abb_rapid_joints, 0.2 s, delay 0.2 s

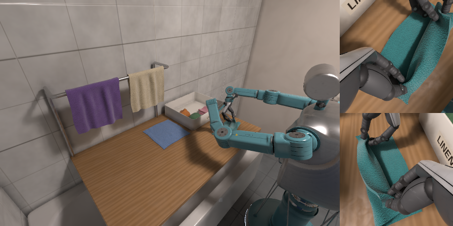R joints 97 4 -82 29 109 -94 -17, 571 -67 50, -69 -8 -72, 41 78 -48, 8, tips 15 33 125, 21 55 127, 4 57 125. L joints 85 21 -61 70 84 -103 42, 524 99 52, -77 -13 -63, -64 22 74, 8, tips 15 -34 125, 21 -57 126, 4 -58 125. Torso joints 186. Base. Camera 24 975 762, 67 -53 -51, -63 -78 -1
T_ROB_R: MoveAbsJ [97.0,4.0,-81.8,29.2,109.5,-94.1,-17.4], vmax, fine, tool0;
T_ROB_R: g_MoveTo 7.8;
T_ROB_R: Set_thumb [14.9,33.2,124.6];
T_ROB_R: Set_index [21.4,55.0,126.9];
T_ROB_R: Set_middle [3.9,57.0,125.4];
T_ROB_L: MoveAbsJ [84.6,20.9,-61.4,70.2,84.5,-102.8,41.9], vmax, fine, tool0;
T_ROB_L: g_MoveTo 8.0;
T_ROB_L: Set_thumb [15.3,-34.5,124.8];
T_ROB_L: Set_index [21.4,-57.3,126.3];
T_ROB_L: Set_middle [4.2,-57.7,125.5];
Set_torso [185.8];
Set_base [0.0,0.0,0.0];

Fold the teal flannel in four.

T_ROB_R: MoveAbsJ [97.3,7.4,-81.4,36.6,108.7,-91.0,-14.8], vmax, fine, tool0;
T_ROB_R: g_MoveTo 30.9;
T_ROB_R: Set_thumb [14.9,23.8,124.6];
T_ROB_R: Set_index [21.4,69.5,125.5];
T_ROB_R: Set_middle [3.8,69.3,125.7];
T_ROB_L: MoveAbsJ [85.2,21.5,-61.4,71.6,83.1,-101.9,42.1], vmax, fine, tool0;
T_ROB_L: g_MoveTo 31.3;
T_ROB_L: Set_thumb [15.3,-23.5,124.8];
T_ROB_L: Set_index [21.3,-69.9,125.7];
T_ROB_L: Set_middle [4.2,-69.7,125.5];
